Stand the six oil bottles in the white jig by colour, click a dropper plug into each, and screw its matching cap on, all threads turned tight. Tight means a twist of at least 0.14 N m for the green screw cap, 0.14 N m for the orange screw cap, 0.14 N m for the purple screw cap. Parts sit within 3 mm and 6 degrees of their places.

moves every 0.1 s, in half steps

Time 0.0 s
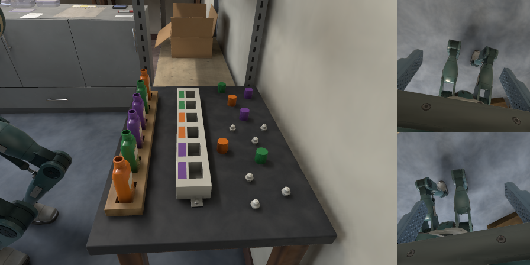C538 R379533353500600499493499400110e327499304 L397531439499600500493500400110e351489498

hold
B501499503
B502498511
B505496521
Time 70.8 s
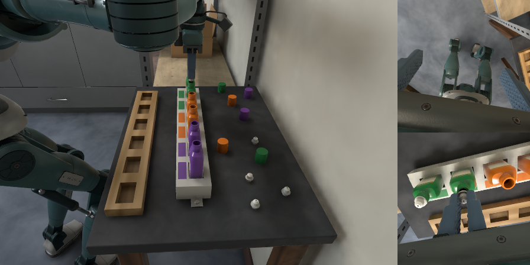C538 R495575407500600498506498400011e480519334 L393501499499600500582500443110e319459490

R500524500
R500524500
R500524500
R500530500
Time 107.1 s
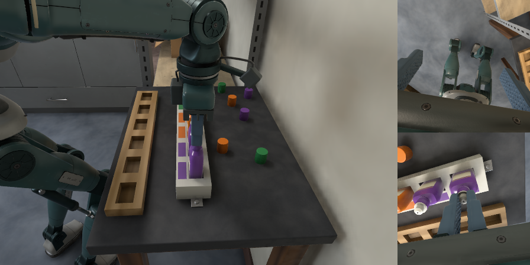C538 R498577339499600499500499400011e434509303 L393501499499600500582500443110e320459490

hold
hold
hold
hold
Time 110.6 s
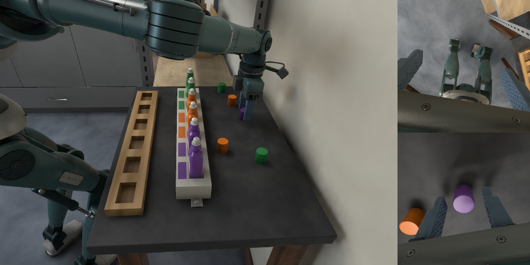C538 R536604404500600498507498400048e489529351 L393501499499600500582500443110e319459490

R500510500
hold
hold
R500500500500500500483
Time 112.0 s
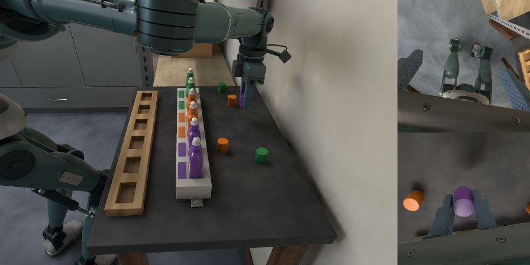C538 R533589400500600499512499401027e486524343 L393501499499600499582500443110e319459490

R462436433500492500500
R457452423500492500500e451472424
R453462416500492502500e443476427
R451472412500492502500e435480429
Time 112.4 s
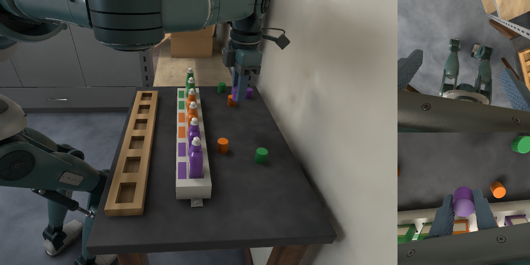C538 R524577383500600499518499402027e475517327 L393502499499600499582500443110e320459490

R449476410500492502500e430478433
R449476410500492502500
R451476412498492500500
R451476412498492500500
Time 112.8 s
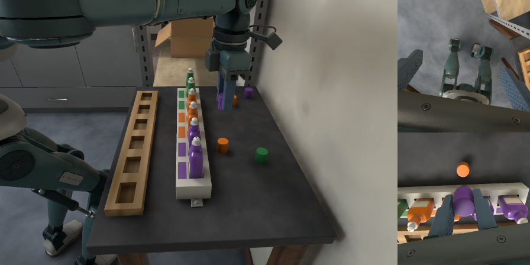C538 R512572364500600499524499403027e458512313 L393501499499600499582500443110e320459490

R451476412500492502500
R451476412500492502500e412490462
R451478416500492500500e413498468
R462496435500494500500e434502479
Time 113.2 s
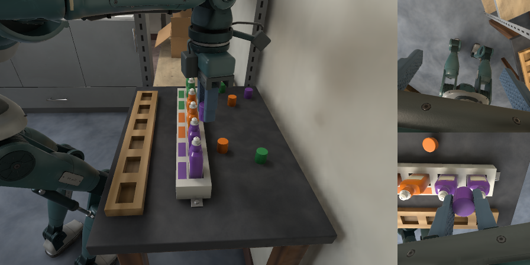C538 R503567347500600499530499404027e438509305 L393502499499600499582500443110e320459490

R476514457498496500500
R489514479498498500500
hold
hold
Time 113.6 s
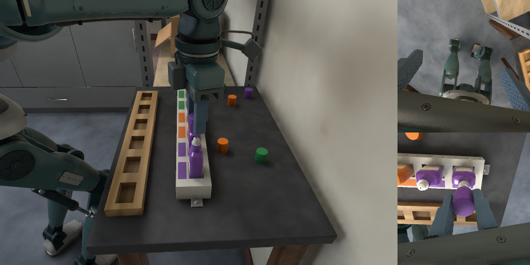C538 R498569339500600499532499405027e433509303 L393501499499600500582500443110e319459490

hold
hold
R502502500
R502500500
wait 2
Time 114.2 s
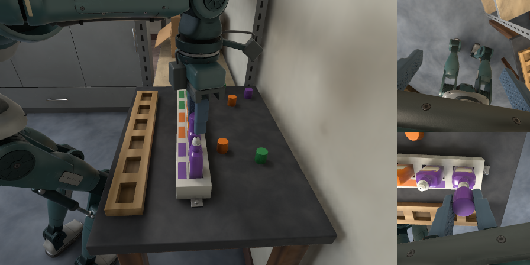C538 R498569339500600499532499405027e433509303 L393501499499600500582500443110e319459490

hold
R500516500
R500532500
R500532500
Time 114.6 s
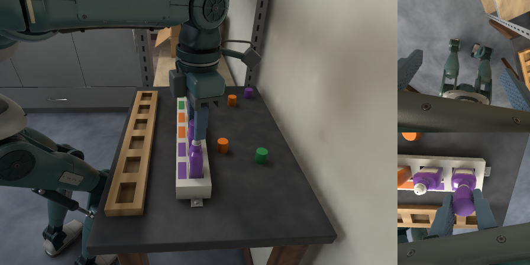C538 R498572339499600499532499405027e433510303 L393501499499600500582500443110e319459490

R500526500
R500522502
R500522500
R500516500
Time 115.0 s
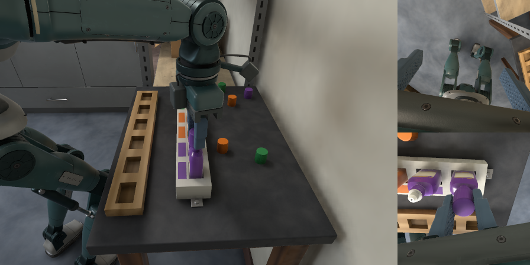C538 R498578339499600499532499405027e434511303 L393501499499600500582500443110e319459490

R500510500
hold
hold
hold
R500500500500546500500e500504500
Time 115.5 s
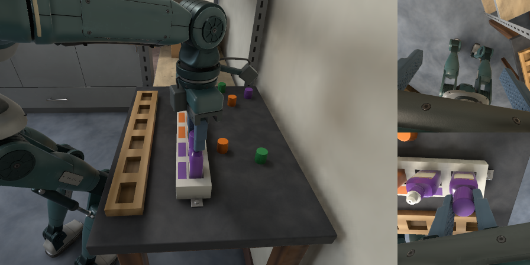C538 R498579339500600499532499405027e434511303 L393501499499600500582500443110e319459490

R500500502500592500500
R500500502500610500500e500498500
R500500502500612500500
R502500502500610500500e504496501
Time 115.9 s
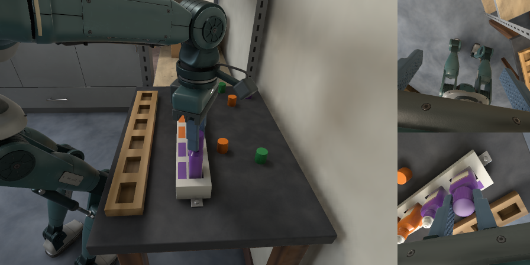C538 R498579339499600498467498406027e434510303 L393501499499600500582500443110e320459490

R502500502500608500500
R500500500500610500500e502496502
R500500500500610498500
R500500500500610498500e498496500
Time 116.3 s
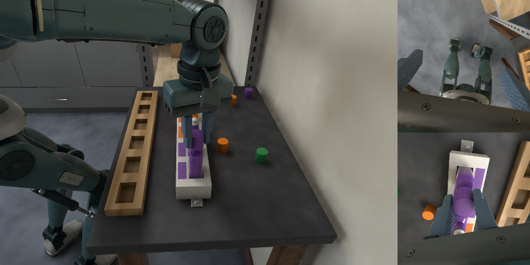C538 R498579339499600498408498461027e435509304 L393502499499600500582500443110e319459490

R502500500500610500500
R502500500500612500500e502494502
R502500500500610500500
R500500500500610498500e500494502
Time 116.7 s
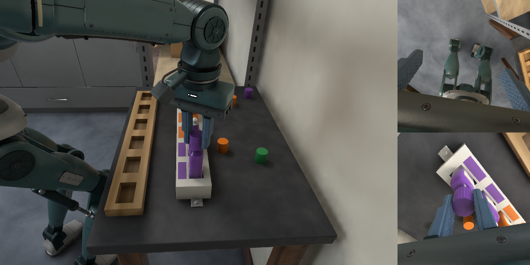C538 R498579339499600499409500542027e435507304 L393502499499600499582500443110e320459490

R500500500500610498500
R502500500500610500500e502494502
R502500500500606500500
R502500500500584500500e502496502
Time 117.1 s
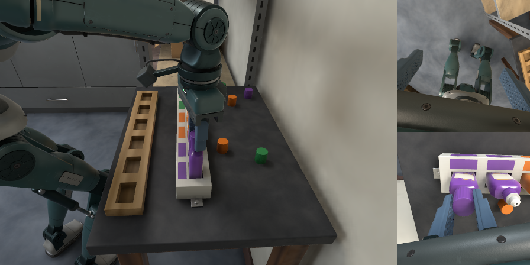C538 R499579339499600499470501595027e436505304 L393501499499600500582500443110e320459490

R500500500500554500511
R500500500500528500500
hold
hold
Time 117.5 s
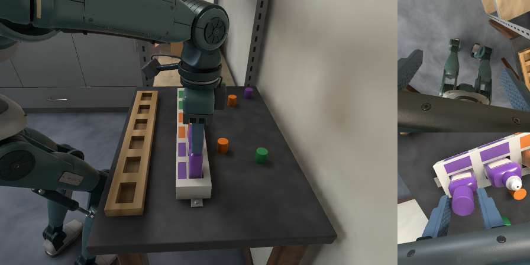C538 R499579339499600499504501600038e436505305 L393501499499600500582500443110e320459490

R500500500500492500500
R500500500500456500500
R498500500500420500500e495508497
R498500500500404500500
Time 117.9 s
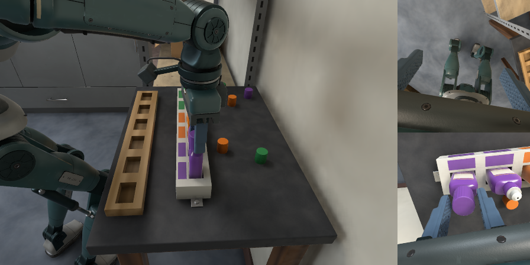C538 R499579339499600499473501596038e435506304 L393501499499600499582500443110e320459490

R500500498500400500500e495508497
R500500500500400500500
R500500500500400500500e500510498
R500500500500400500500
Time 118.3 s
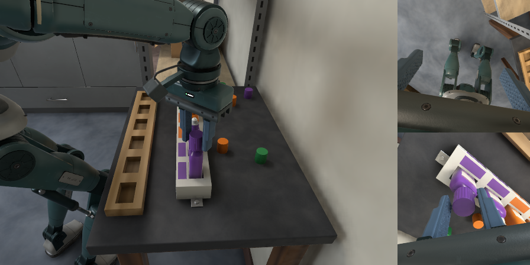C538 R498579339499600498414500551038e435507304 L393501499499600499582500443110e320459490

R500500500502400500500e498510498
R500500500502398500500
R500500500500400500500
R500500500500400500500e500508498
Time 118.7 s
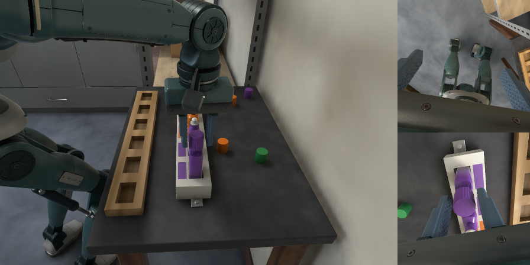C538 R498579339499600499402499479038e435508304 L393501499499600499582500443110e320459490

R500500500500400500500
R502500500500400500500e502508500
R500500500500398500500
R500500500500400500500e498506498
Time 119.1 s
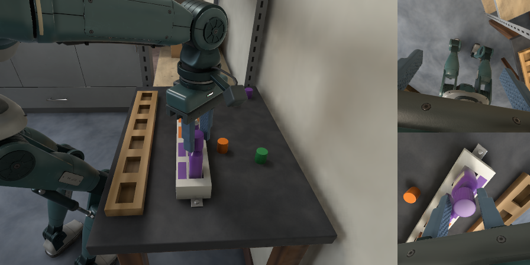C538 R499579339500600499444499417038e435510303 L393502499499600499582500443110e319459490

R500500500500400500500
R500500500500400500500e498506498
R500500500500404500500
R500500500500424500500
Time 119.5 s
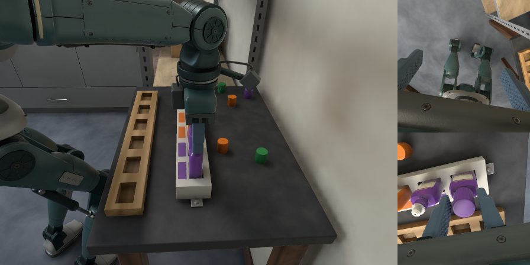C538 R498579339500600499515499401038e434511303 L393502499499600499582500443110e320459490

R500500500500448500500
R500500500500474500500e504506501
hold
hold
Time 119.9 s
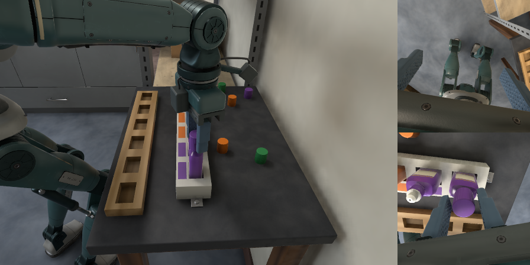C538 R499579339500600499539499408038e434512303 L393501499499600500582500443110e320459490

R500500500500500500480
hold
hold
hold
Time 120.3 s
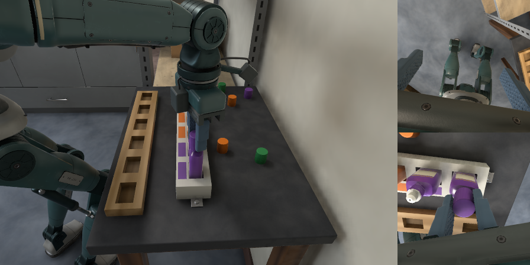C538 R499579339500600499539499408027e434512303 L393501499499600500582500443110e320459490

hold
hold
R500500500500544500500
R500502500500586500500e500498500
R500502500500600500500
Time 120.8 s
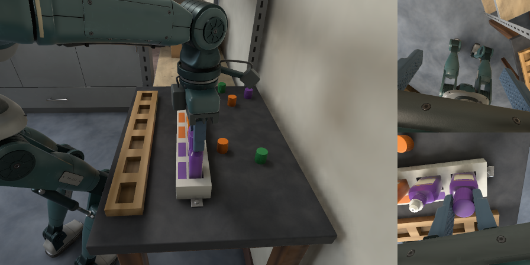C538 R499579339500600499517499401027e435511303 L393501499499600500582500443110e320459490

R500502500500602500500e500498500
R500502500500600500500
R500502500500600500500e502496502
R500502500500602500500
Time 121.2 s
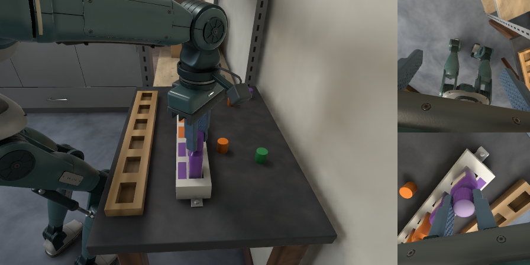C538 R499579339500600498445498417027e435510303 L393501499499600500582500443110e319459490

R500502500500602500500e502496502
R500502500500602500500
R500502502500602500500e500498500
R500502502500602500500
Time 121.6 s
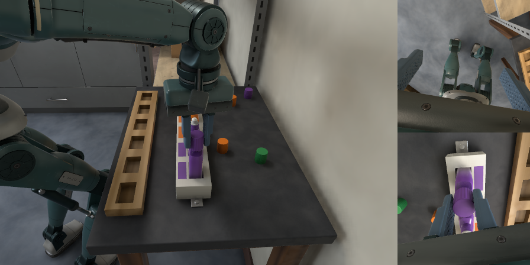C538 R498579339499600498402499478027e435509304 L393501499499600499582500443110e319459490

R500502502500602500500e502496502
R502502500500602500500
R502502500500602500500e500496500
R502502502500602500500
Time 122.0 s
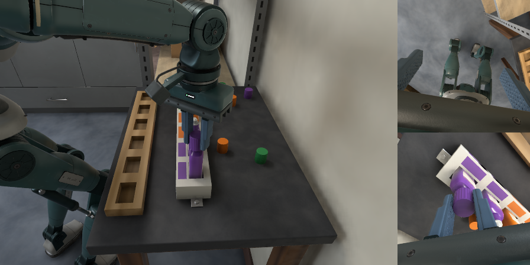C538 R498579339499600499420500561027e435508304 L393501499499600499582500443110e320459490

R502502502500602500500
R502502500500602500500e502496502
R502502500500596500500
R502502500500576498500
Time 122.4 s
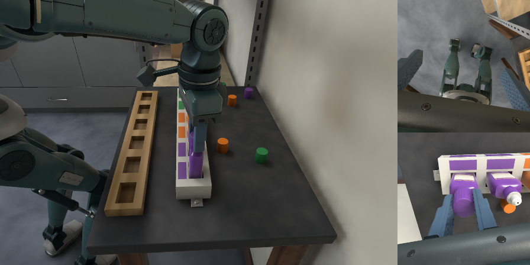C538 R498579339499600499483501599027e435506304 L393501499499600500582500443110e320459490

R500502500500552498511
R502502500500528498500
hold
hold
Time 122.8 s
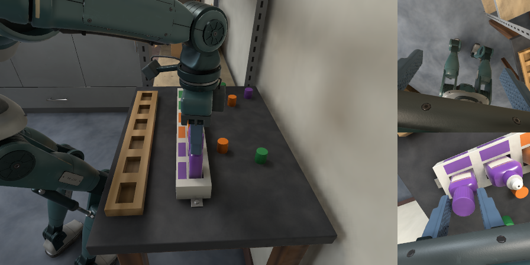C538 R499580339500600499508501600038e436505305 L393501499499600500582500443110e320459490

R498498500500492500500e498506498
R500500500500458500500e500510498
R500500500500420500500
R500500500500402500500e502508500
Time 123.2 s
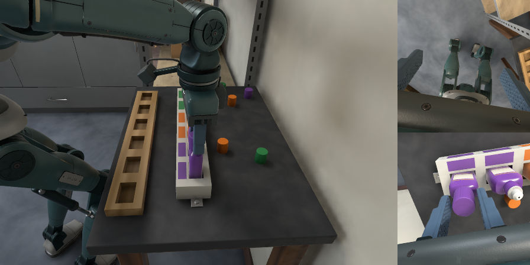C538 R498580339500600499477501597038e435506304 L393501499499600500582500443110e320459490

R500500500500398500500
R500500500500398500500e500510498
R500500500500400500500
R500500500500398500500e498506498
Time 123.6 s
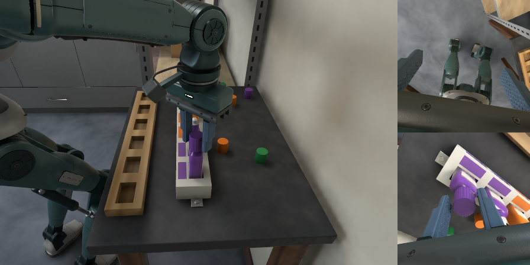C538 R499579339500600499416500554038e435508304 L393501499499600500582500443110e319459490

R500500500500398500500
R500500500500398500500e502510500
R500500500500400502500
R500500500500398502500e500508498
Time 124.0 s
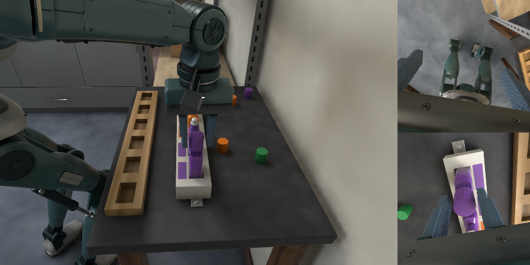C538 R498580339499600498402499481038e435509304 L393501499499600500582500443110e320459490

R500500500500398500500
R500500500502398500500
R500500500500398500500e498508498
R500500500500398500500
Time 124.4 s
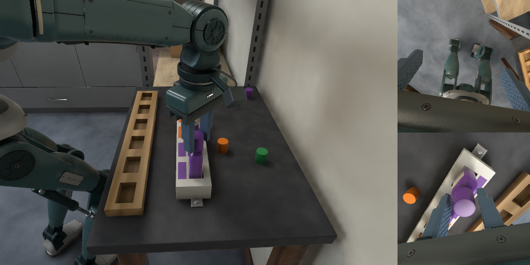C538 R498579339499600499436499423038e435510303 L393501499499600499582500443110e320459490

R500500500500400500500
R500500498500400500500e498506498
R500500500500404500500
R500500500500424500500
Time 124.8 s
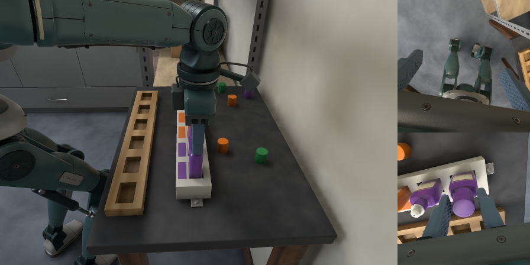C538 R498579339500600498506499400038e435511303 L393501499499600500582500443110e320459490

R500500500500446500500
R500500500500474500500
R500500500500492500500
hold
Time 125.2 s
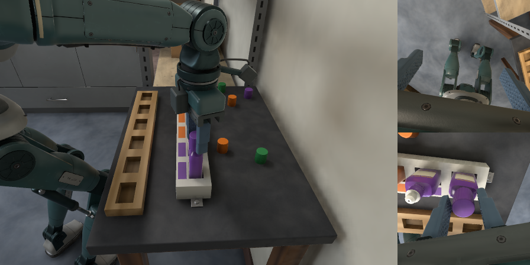C538 R498579339500600498538499408038e435511303 L393501499499600500582500443110e320459490

R500500500500500500481
hold
hold
hold
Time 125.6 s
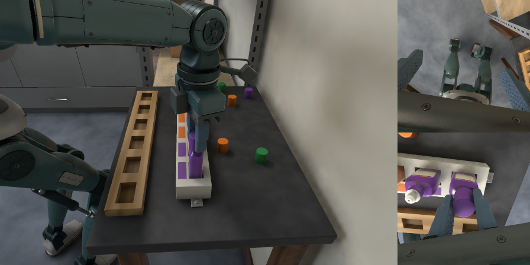C538 R498579339500600498539499408027e435511303 L393501499499600499582500443110e320459490

hold
hold
R500500500500546500500e498506498
R500500500500592500490
R500502500500608500500e500496500
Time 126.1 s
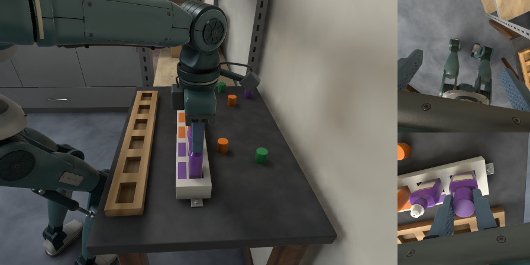C538 R498580339500600498496498400027e435511303 L393501499499600499582500443110e320459490

R500502500500608500500
R500502500500608500500e500498500
R500500500500608500500
R500500500500608500500e500498500
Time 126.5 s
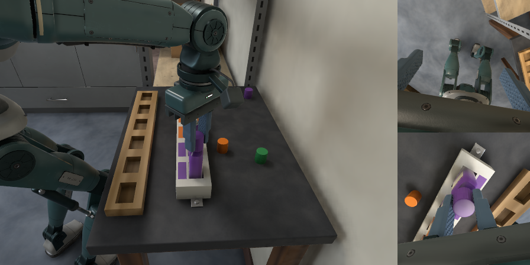C538 R498580339499600498424498435027e435510303 L393501499499600500582500443110e320459490

R500502500500610500500
R500502500500608500500e502496502
R500502502500608500500
R500502502500608500500e502496502
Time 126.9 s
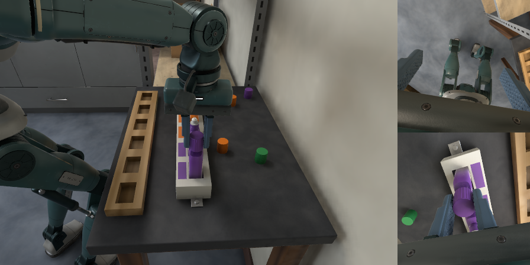C538 R498580339499600499401499512027e435509304 L393501499499600499582500443110e319459490

R500502500500610500500
R502502500500608500500e502496502
R502502500500610500500
R502502500498608500500e502494502
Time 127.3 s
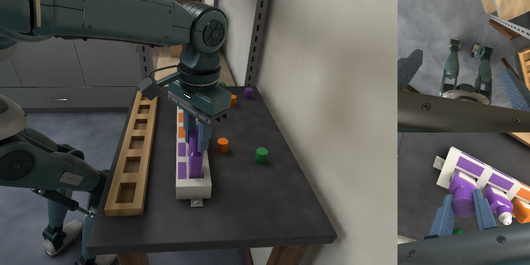C538 R498580339499600499441500580027e435507304 L393501499499600500582500443110e320459490

R500502500498608500500
R500502500498608498500e502496502
R500502500498608498500
R502502500500608500500
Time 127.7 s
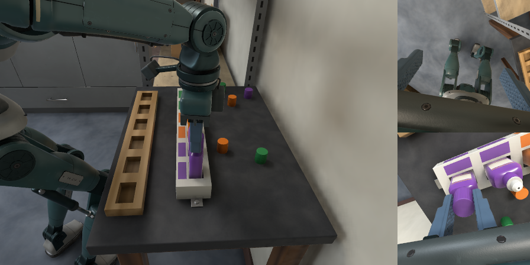C538 R498580339499600499518501598027e435506304 L393501499499600500582500443110e320459490

R502502500500610500500e505492503
R502502500498610500500
R500502500498608500500e502494502
R500502498500608500500
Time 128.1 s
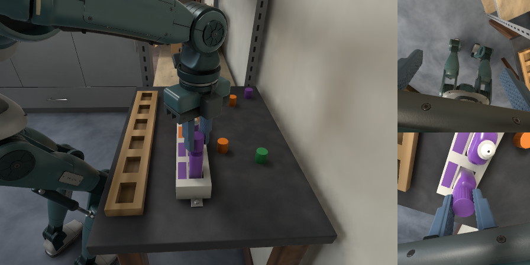C538 R498580339499600499584501554027e436504305 L393501499499600500582500443110e319459490

R500502498500608500500
R500502498498610500500e503490504
R500502500498608500500
R500502500500608500500e503488504
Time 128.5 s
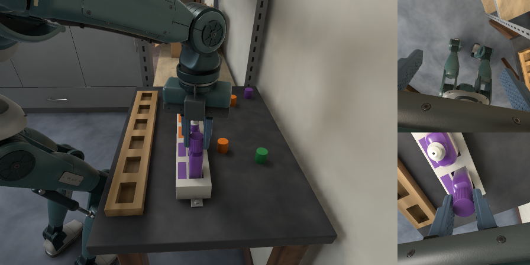C538 R498580339500600498597500475027e436501306 L393501499499600499582500443110e320459490

R500502500500604502500
R500500500500580502500e505494503
R500500500500556500500
R500500500500530500500
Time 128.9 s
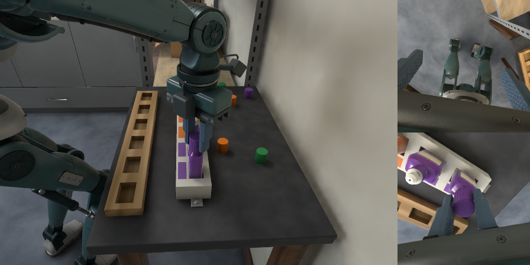C538 R498580339500600498572499431027e437499306 L393501499499600499582500443110e320459490

hold
hold
R500500500500482500500
R500500500500462500524
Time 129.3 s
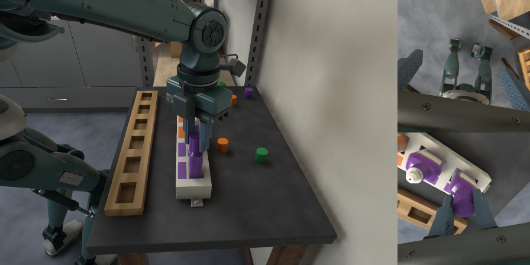C538 R498580339500600498578499437027e437499306 L393501499499600500582500443110e320459490

R500500500500470500500
R500500500500488500500
hold
hold
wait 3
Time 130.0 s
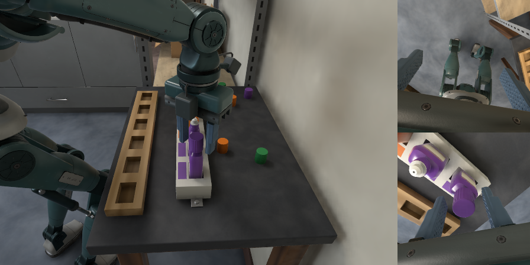C538 R498580339500600498584500445050e437499306 L393501499499600500582500443110e320459490

R500468500500494500500e492502497
R503436504500482500500
R508420513500446500500
R514418526500410500500e508500503
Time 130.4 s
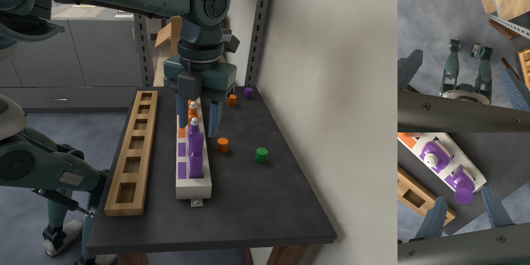C538 R499569340500600498593500462050e435498306 L393501499499600500582500443110e320459490

R523432549500392502500e535512507
R532454570500388502500e561518513
R538480581500388500500e576522521
R541498587500388500500e583524530
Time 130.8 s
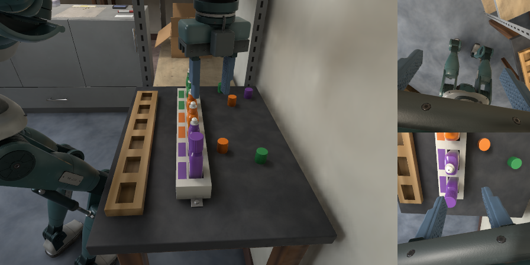C538 R506558354500600498591501542050e446502309 L393501499499600500582500443110e319459490

R539510589500390500500e584530536
R539518589500390500500e583534542
R539520585502390500500e575534546
R539520585502388500500
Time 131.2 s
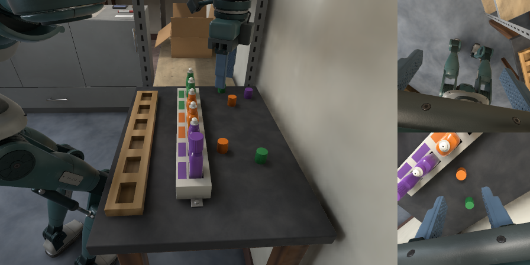C538 R513561371499600498539502592050e464509318 L393501499499600500582500443110e319459490

R541520587500390500500
R539520585500392500500
R539520587502388500500
R539520585502388500500
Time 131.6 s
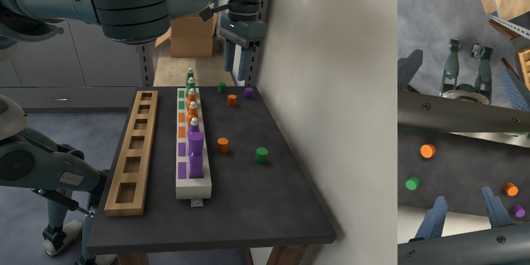C538 R523565392499600499448501585050e479517333 L393501499499600500582500443110e319459490

R539520585500392498500
R539518587502390498500
R539518585502390500500
R541520585500388500500e529526589
